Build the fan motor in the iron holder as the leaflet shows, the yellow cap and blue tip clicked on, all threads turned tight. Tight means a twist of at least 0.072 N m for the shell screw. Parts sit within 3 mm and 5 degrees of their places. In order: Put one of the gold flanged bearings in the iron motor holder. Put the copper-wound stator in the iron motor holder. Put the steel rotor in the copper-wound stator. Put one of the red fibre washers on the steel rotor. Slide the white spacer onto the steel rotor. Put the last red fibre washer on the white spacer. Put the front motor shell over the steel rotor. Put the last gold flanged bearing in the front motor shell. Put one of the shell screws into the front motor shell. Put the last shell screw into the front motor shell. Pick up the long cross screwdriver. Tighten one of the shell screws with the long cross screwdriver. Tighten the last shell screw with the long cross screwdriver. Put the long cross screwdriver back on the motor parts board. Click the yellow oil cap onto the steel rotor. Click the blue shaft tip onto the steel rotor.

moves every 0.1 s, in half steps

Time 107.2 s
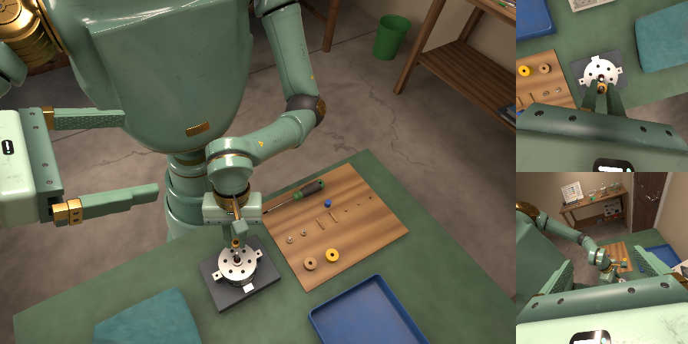C555 R465571310578541546550503413110e369592308 L488660317501595470400500499018e528632389

L502502492
L502504485
L502508485
L503514490
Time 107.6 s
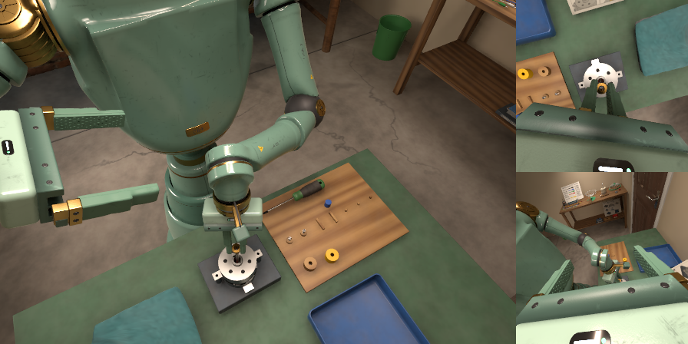C555 R465571310578541546550503413110e369592308 L488661315501595470400500499018e527631388

L502514497
L500516500
L499524502
L497536501
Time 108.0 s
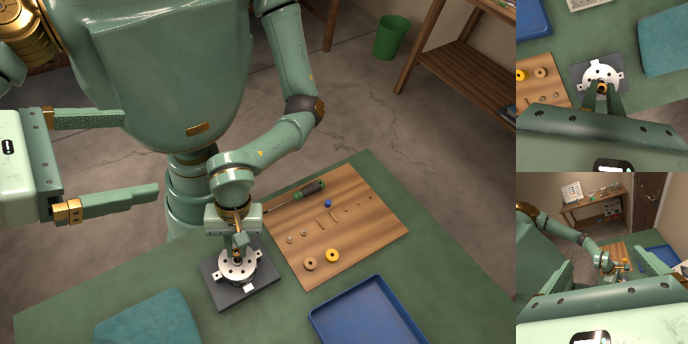C555 R465571310578541546550503413110e369592308 L488667314501595470400500499018e527632389

L500540500
L499536502
L499528502
L497520501
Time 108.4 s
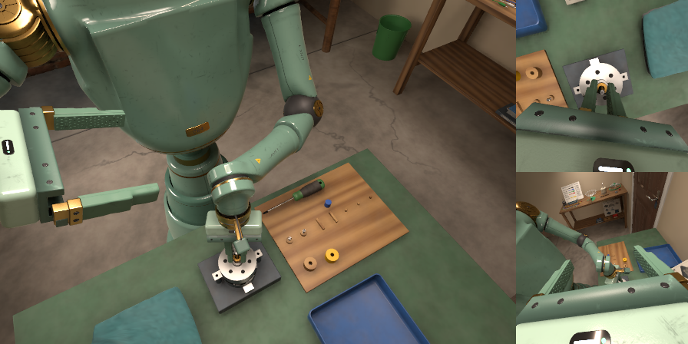C555 R465571310578541546550503413110e369592308 L488674314501595470400500499018e527633390

L500516500
L499514502
hold
hold
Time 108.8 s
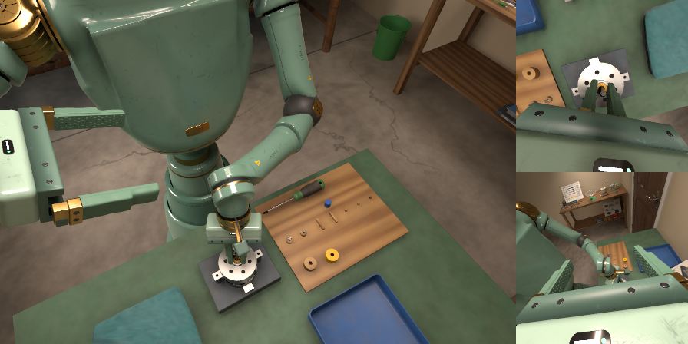C555 R465571310578541546550503413110e369592308 L488676314501595469400500499018e527634391

L500502500500500500512
hold
L500500500
hold
L499496502
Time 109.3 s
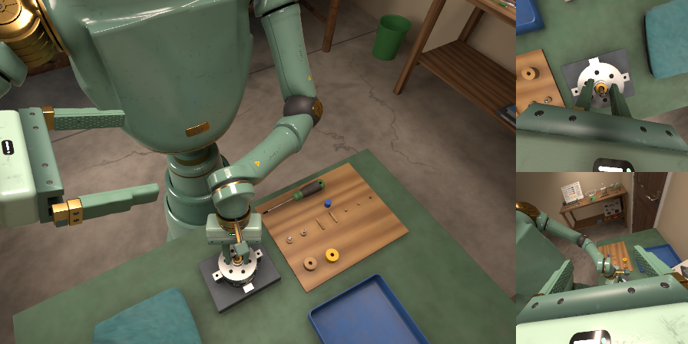C555 R465571310578541546550503413110e369592308 L488676314501595470400500499030e526634391

L500486500
L500472500
L500452500e498494492
L500438500e496492486
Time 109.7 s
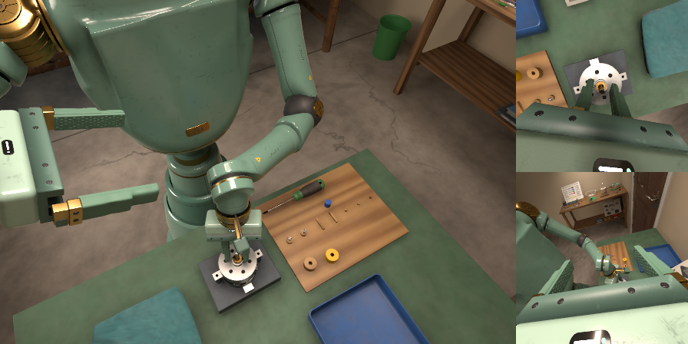C555 R465571310578541546550503413110e369592308 L488672314501595469400500499030e527633390

L501438503502496501500
L507450504502488501500
L512472507503480504500
L516492509503470504500
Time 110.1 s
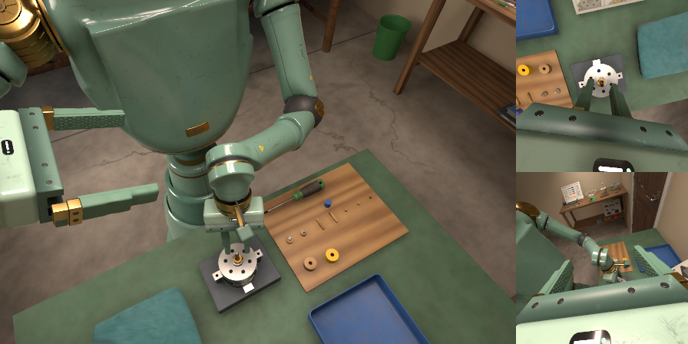C555 R465571310578541546550503413110e369592308 L489660315501595470400499491030e527632388

L520506513503460506500
L525510516505450507500
L529514518505444507500
L531514519505440507500
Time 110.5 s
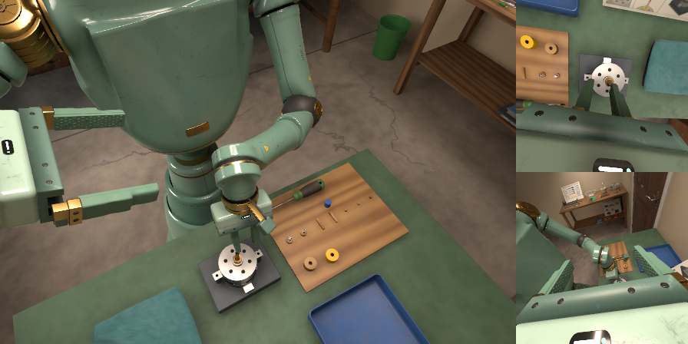C555 R465571310578541546550503413110e369592308 L495662318506597475410494458030e526634390

L531516522504438509500e485518519
L531516522504438509500e482518520
L530514521506438510500e482516515
L531514519507438508500
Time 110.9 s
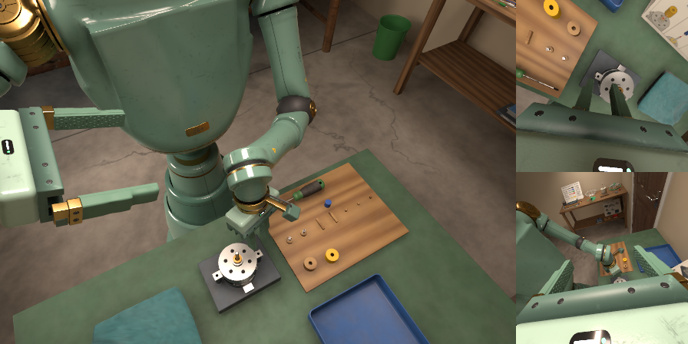C555 R465571310578541546550503413110e369592308 L500665321509598481434491426030e523638395

L529514518505440507500
L528514520505440507500
L530514521504438509500
L530514521504438509500
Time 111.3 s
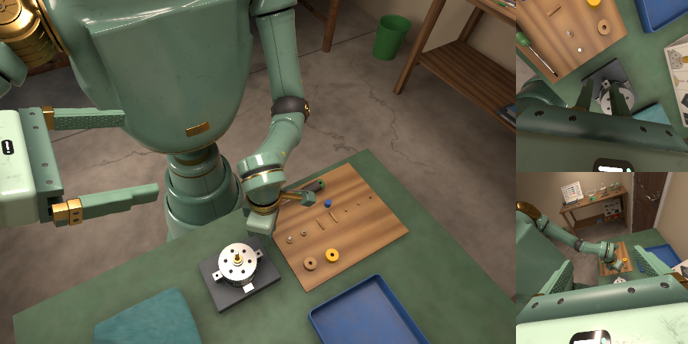C555 R465571310578541546550503413110e369592308 L507669326508599490479492403030e520640397

L528514520505438507500
L528514520507440508500
L526514519507442508500
L524516518505446507500
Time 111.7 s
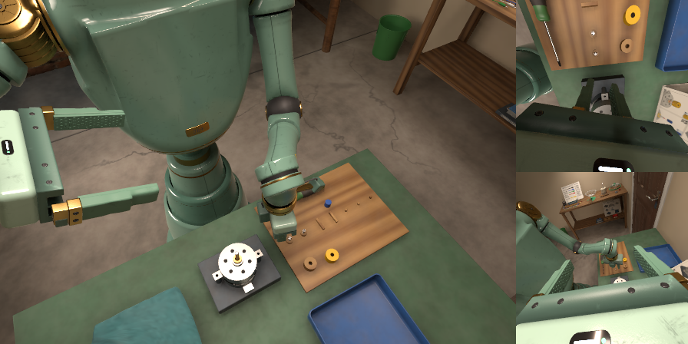C555 R465571310578541546550503413110e369592308 L513672330504600497524496403030e516642400

L524526518503452506500
L526540519502460505500
L525552516503472504500
L520558513502484501500
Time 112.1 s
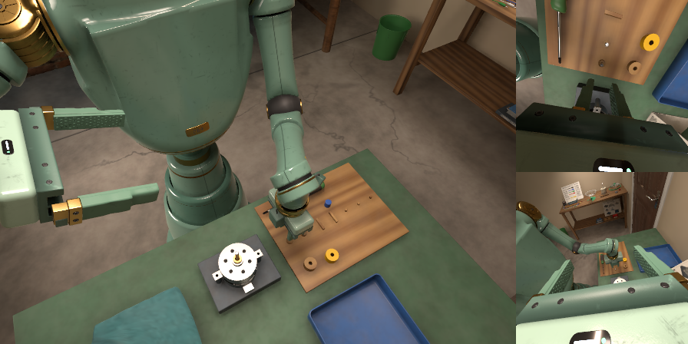C555 R465571310578541546550503413110e369592308 L518680334500600500551500414030e518644404

L515548510500494500500
L510534508
L503516502
L502504501
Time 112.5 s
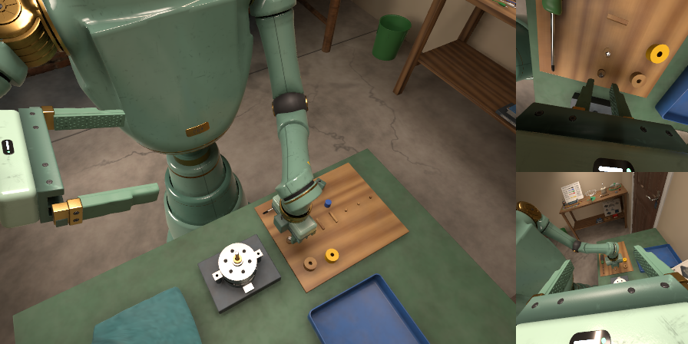C555 R465571310578541546550503413110e369592308 L521688335500600500554500416030e521645407

hold
hold
L499510502
L500522504
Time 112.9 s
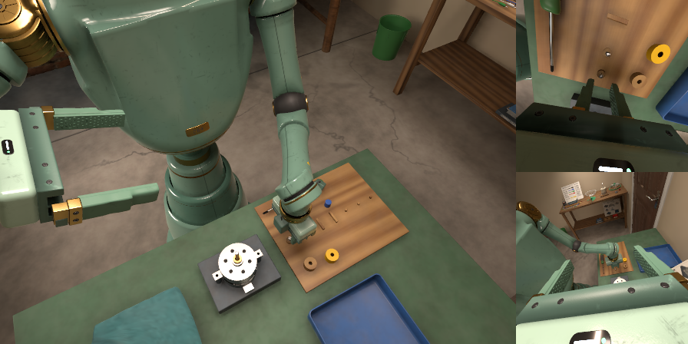C555 R465571310578541546550503413110e369592308 L521689335500600500553500415030e521645407

L499532506
L497536505
L498532503
L501520503
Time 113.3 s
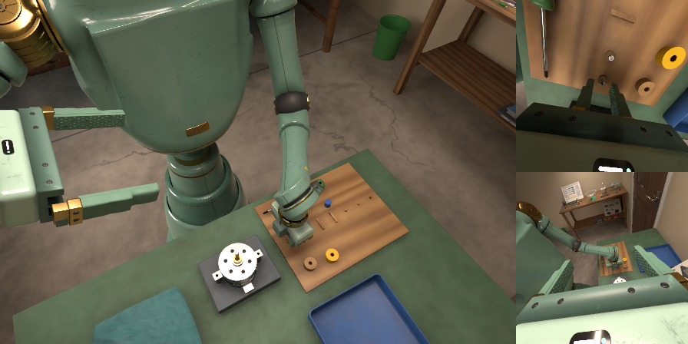C555 R465571310578541546550503413110e369592308 L520696336500600500554500416030e522645408

hold
L500500500
hold
L500500500500498500470
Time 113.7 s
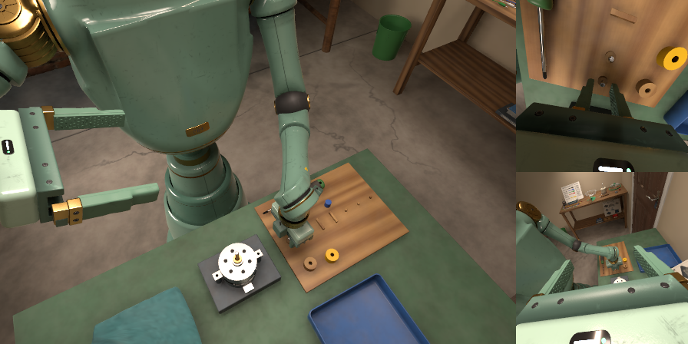C555 R465571310578541546550503413110e369592308 L521697336500600500553500415030e523645408

hold
hold
hold
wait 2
L499486502
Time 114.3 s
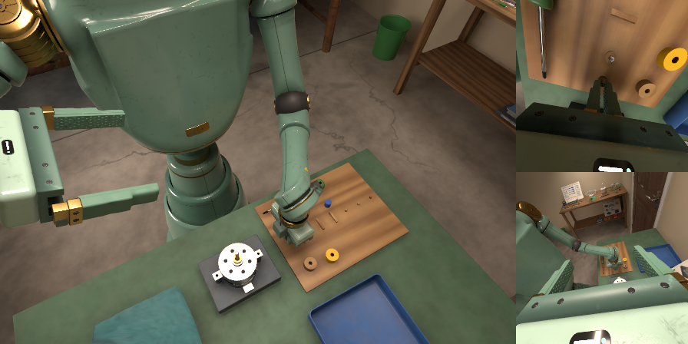C555 R465571310578541546550503413110e369592308 L521697336500600500554500416008e522645408

L498470499
L493448496
L488430493
L473426483500502500500
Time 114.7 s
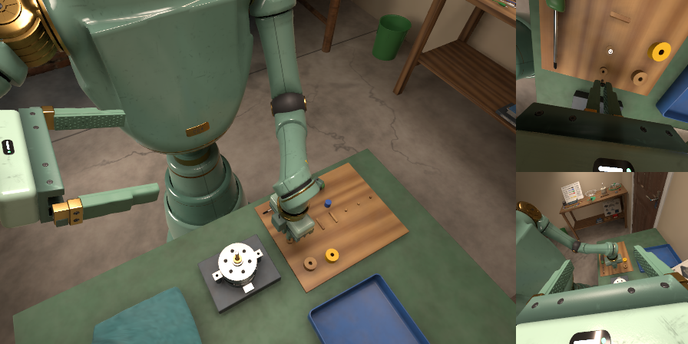C555 R465571310578541546550503413110e369592308 L519687335500600500554500416008e520645407

L456430471
L437432461500502500500
L428432453500502500500
L418430450500504500500e447464434
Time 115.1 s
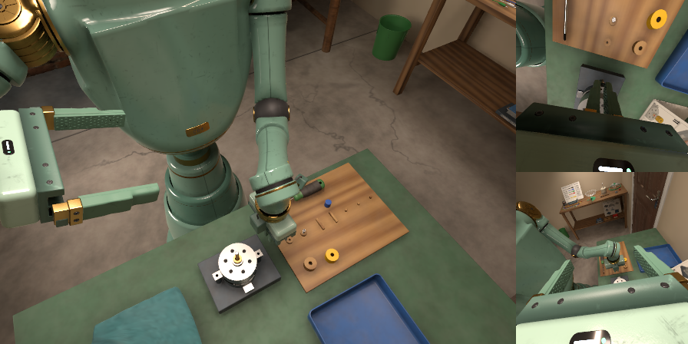C555 R465571310578541546550503413110e369592308 L505671326500600500552500415008e508641396

L413428447500504500500e476454432
L415430448500504500500e498446430
L420434451500504500500e507438430
L429448456e509440439
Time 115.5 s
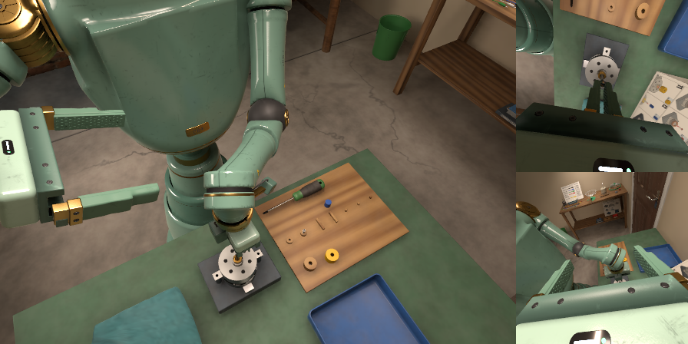C555 R465571310578541546550503413110e369592308 L488657315501600500550500413008e506630382

L436466462499502502500e505446450
L448502471e502460467
L461536476e506472481
L476560485e509488491
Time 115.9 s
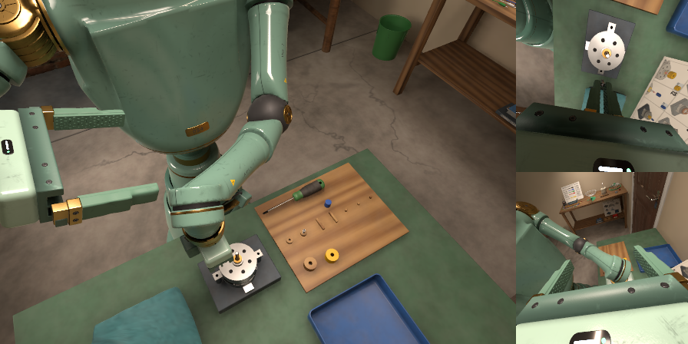C555 R465571310578541546550503413110e369592308 L478658310501600501549500413008e506621373

L489570491e506504501
L493572496
L493570496
L495556497
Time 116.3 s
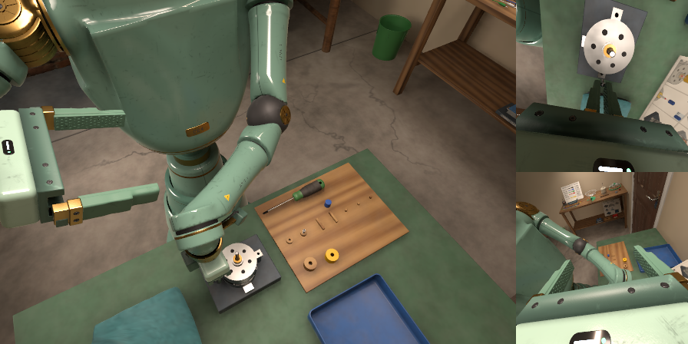C555 R465571310578541546550503413110e369592308 L475672308500600501549501413008e505621374

L497538496
L500520500
hold
hold
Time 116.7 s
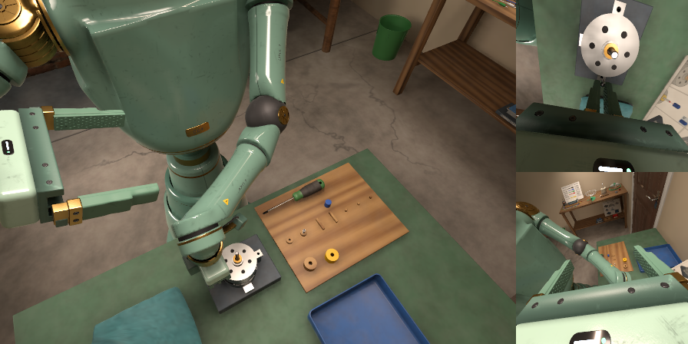C555 R465571310578541546550503413110e369592308 L475677308500600500549500413008e504622374

L500500500
hold
hold
L499508502501502498500
L499516502
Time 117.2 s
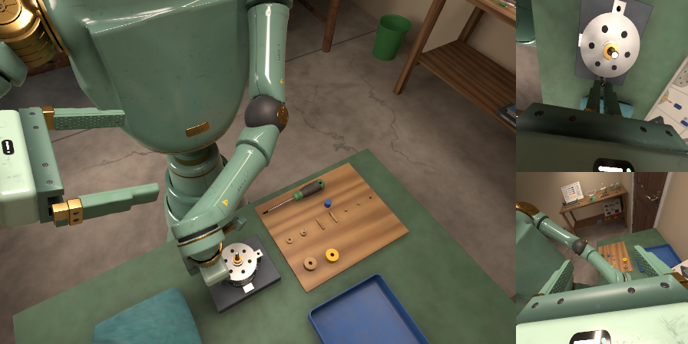C555 R465571310578541546550503413110e369592308 L475678308501600501549500413008e504621374

L499518502503500499500
L499516502
L499514502
L499514502
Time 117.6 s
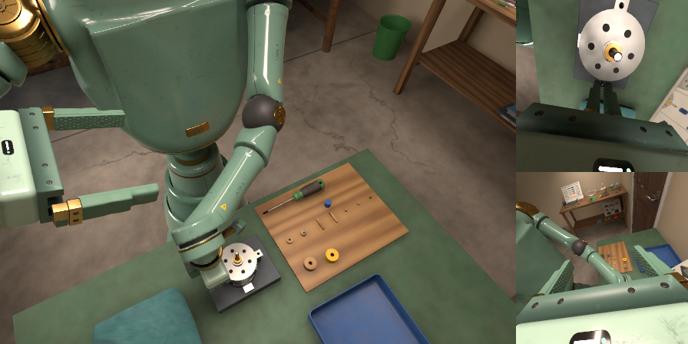C555 R465571310578541546550503413110e369592308 L475682308501600502549501413008e503621373

L500512500
L500512500
hold
hold
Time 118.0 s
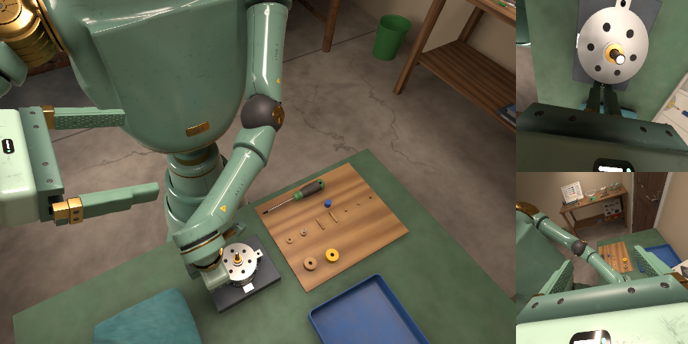C555 R465571310578541546550503413110e369592308 L475684308501600502549501413008e502621373

hold
L498500499499500502510
L498500499499500502506
L500500500
hold
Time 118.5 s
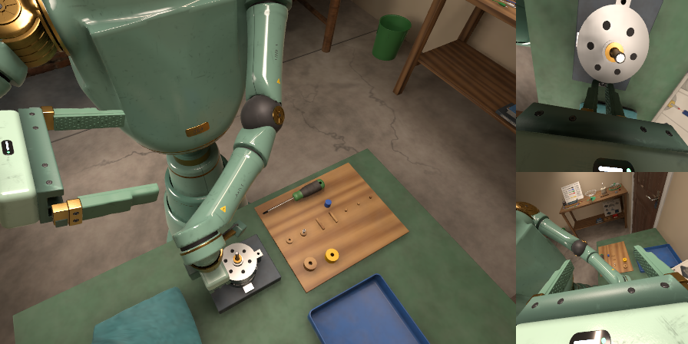C555 R465572310578541546550503413110e369592308 L475684308500600502549501413014e502621373

L502492501
L500480500
L500460500
L499434502
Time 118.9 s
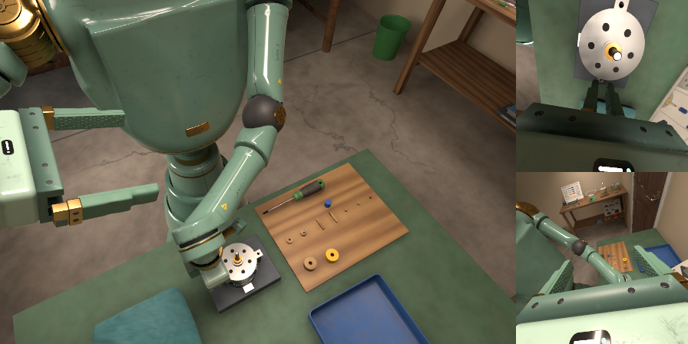C555 R465571310578541546550503413110e369592308 L475680308500600501549501413014e503621374

L501416503
L505410503e528478486
L519420511501500498503e549476486
L542438523501498498500e571484496
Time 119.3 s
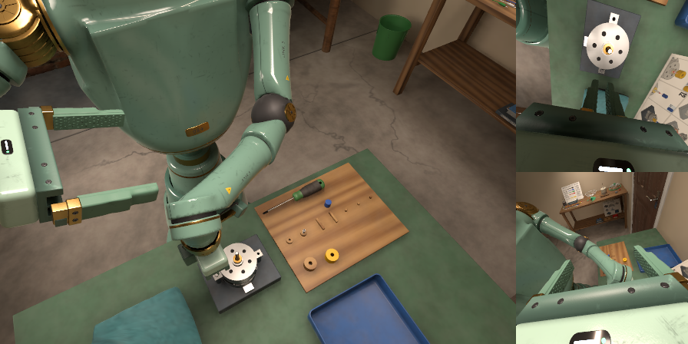C555 R465571310578541546550503413110e369592308 L476662309501600501549500413017e509618372

L560468536e582500513
L570498543
L579522551502500501504
L590534557502498501500
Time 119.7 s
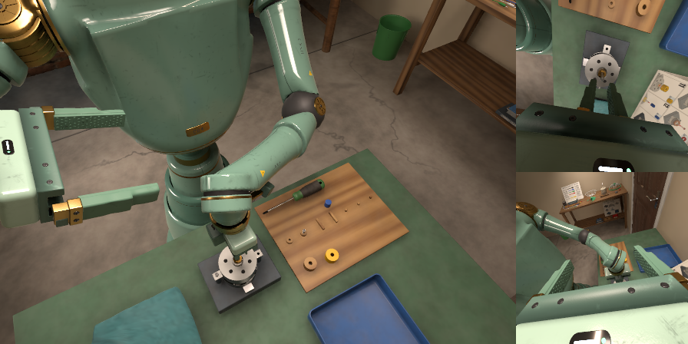C555 R465571310578541546550503413110e369592308 L490660317501600500549500413021e526621378

L598540562502498501503
L602544564502498501500e571534578
L602544564502498501503e562532582
L600542563e555526583
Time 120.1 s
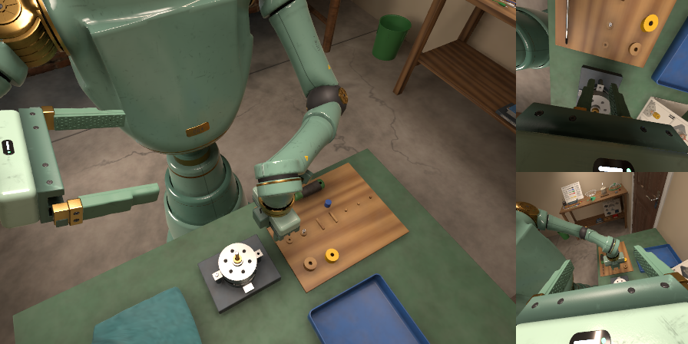C555 R465571310578541546550503413110e369592308 L511669330500600500551500414027e541628394

L591544555
L577550547
L559554537500498500500
L545556530
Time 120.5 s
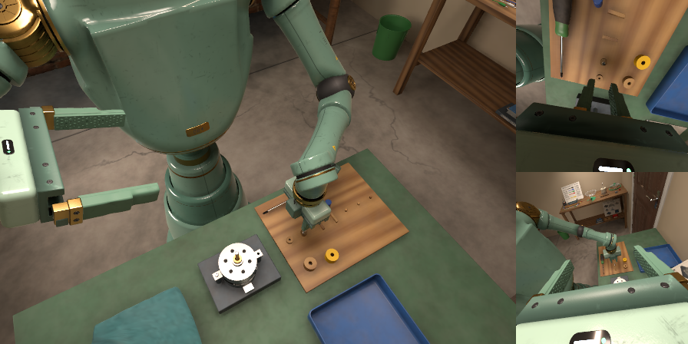C555 R465571310578541546550503413110e369592308 L528679340500600500551500414027e549632409

L531552519500500500503
L517540510
L506524506
L501510503
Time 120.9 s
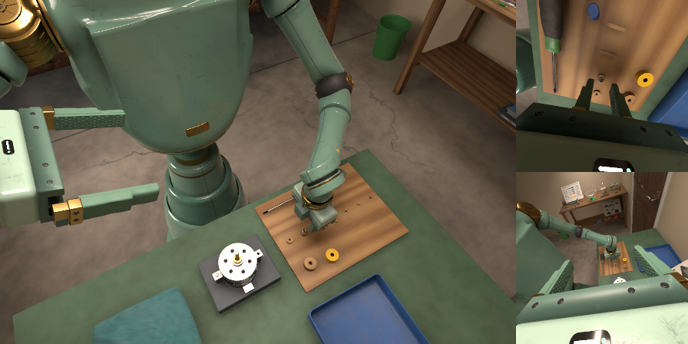C555 R465571310578541546550503413110e369592308 L533688342499600500552500414030e548634413

hold
hold
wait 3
L500510500
L500522500
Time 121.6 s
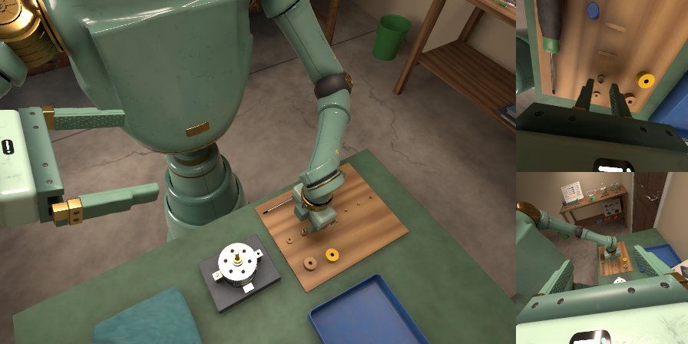C555 R465571310578541546550503413110e369592308 L533689342500600500552500414030e548635413

L497532501
L497536501501500498500
L499532502
L500520500
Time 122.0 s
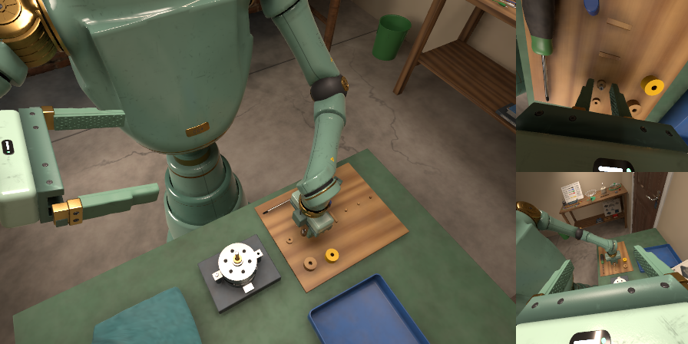C555 R465571310578541546550503413110e369592308 L533696342500600501552501414030e546636413

L500508500
hold
hold
L499498502500498500470
hold
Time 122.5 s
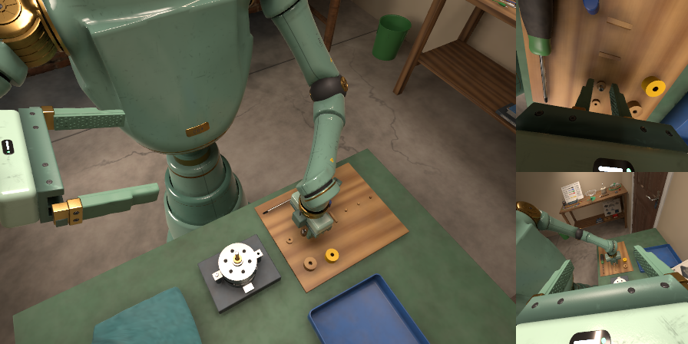C555 R465571310578541546550503413110e369592308 L532697342500600501552500415028e545636413

L500500500
hold
hold
hold
L500488500
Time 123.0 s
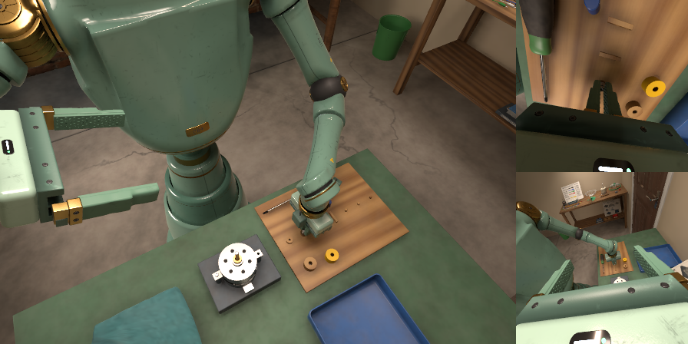C555 R465571310578541546550503413110e369592308 L532697342500600501552501415008e545636413

L500472500
L495452497
L488438493e506492490
L473440483500502500500
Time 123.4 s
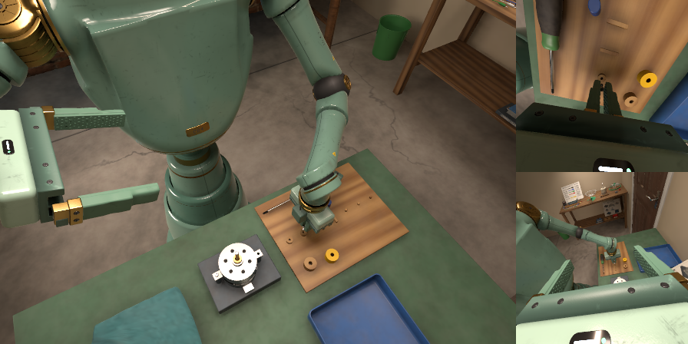C555 R465571310578541546550503413110e369592308 L532690342500600500552500415008e547635412

L455450470
L439462462500502500500
L430468457500502500500
L425474454500504500500
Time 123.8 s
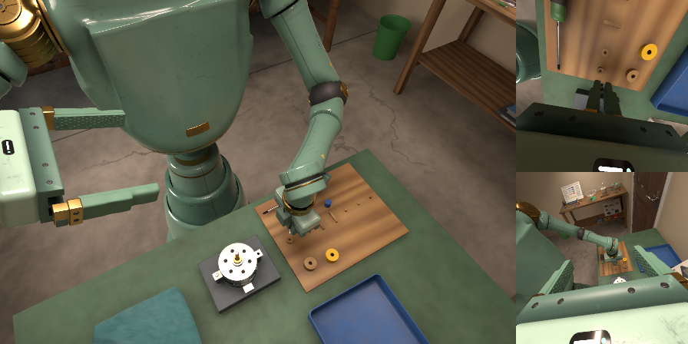C555 R465571310578541546550503413110e369592308 L520679334500600500551500414008e542633402

L425476454
L430484457
L436492462498502499500
L454502472
